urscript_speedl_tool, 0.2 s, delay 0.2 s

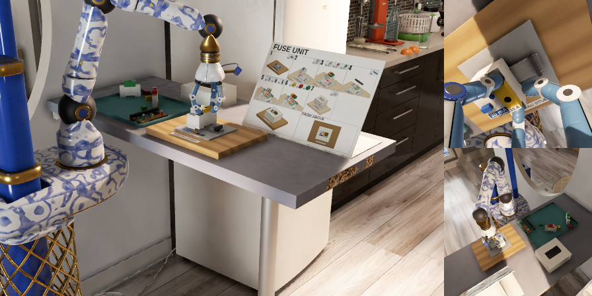R -33 515 1628, -1 100 -1, -23 -1 -97, 36, tips 0 -31 146, 12 7 142, -28 17 147. Base. Camera 614, 0 37 93, 100 -1 0

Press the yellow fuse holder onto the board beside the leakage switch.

speedl(in_tool([0.000, 0.000, 0.024, 0.00, 0.00, 0.00]), a=5)
rq_move(219)
set_thumb([0.000, 0.000, 0.000])
set_index([0.000, 0.000, 0.000])
set_middle([0.000, 0.000, 0.000])
set_base([0.000, 0.000, 0.00])
